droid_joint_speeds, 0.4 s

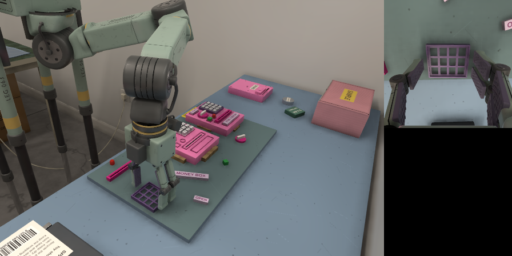R joints -32 107 94 97 73 84 -152, 725 -157 39, 0 0 -100, 100 -3 0, 73. Torso joints 589. Base. Camera 1010 -476 451, -45 73 -52, 83 55 6

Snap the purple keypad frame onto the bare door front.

[0.00, -0.02, 0.03, 0.01, 0.02, -0.03, 0.00, 0.39, 0.000, 0.000, 0.000, 0.000]
